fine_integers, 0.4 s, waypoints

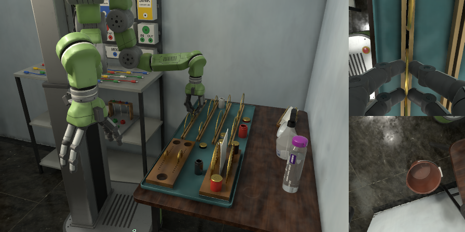R 202 -536 275, 0 0 -100, 48 88 0, 126, tips 18 -74 147, 18 74 147, -18 74 147, -18 -74 147. L 395 188 60, 0 0 -100, 99 -17 0, 1, tips 18 8 148, 18 -9 148, -18 -9 147, -18 8 147. Base. Camera 511 -1138 698, -14 88 -45, 99 16 -1
20192,-53572,27479,-7789,-30397,-59,12610,1844,-7384,14667,1842,7367,14672,-1842,7368,14672,-1842,-7366,14673,39483,18763,5986,-24030,-20217,24,65,1823,802,14770,1842,-863,14835,-1842,-858,14735,-1842,839,14748,0,0,0

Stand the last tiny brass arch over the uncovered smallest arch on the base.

20187,-53559,27486,-7788,-30393,-64,12610,1844,-7381,14668,1842,7362,14674,-1842,7362,14675,-1842,-7362,14675,39488,18747,7666,-24027,-20215,30,0,1823,314,14454,1842,-68,14417,-1842,-267,14419,-1842,255,14434,0,7,-4
